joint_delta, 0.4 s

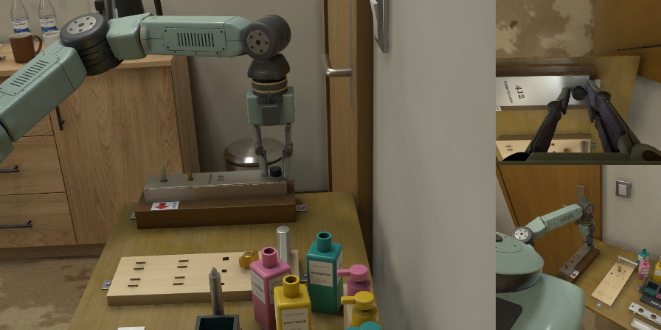R joints -48 111 91 85 69 91 -112, 786 35 91, 0 0 -100, 97 -26 0, 29. Torso joints 552. Base. Camera 550 -1076 610, 15 90 -41, 98 -20 -8

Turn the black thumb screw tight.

R500508509499491492206481
